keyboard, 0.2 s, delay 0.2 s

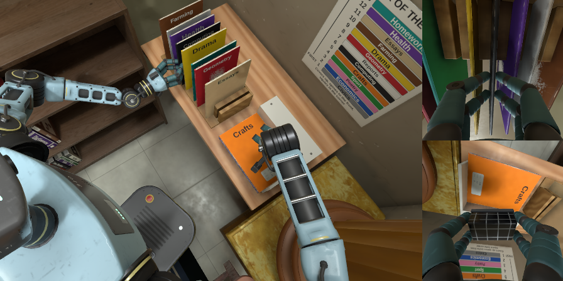R 209 703 214, 23 94 26, -75 0 66, 67, tips 19 -42 132, 19 41 132, -19 41 132, -19 -42 132. L -93 826 560, 79 -1 61, -61 3 79, 6, tips 19 11 131, 19 -11 131, -19 -11 131, -19 11 131. Base. Camera 1724, 3 95 31, 100 -3 0

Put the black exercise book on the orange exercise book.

R> x15 L> x6 thumb 0 -6 -3 index 0 7 -4 middle 0 13 -5 ring 0 -7 -5
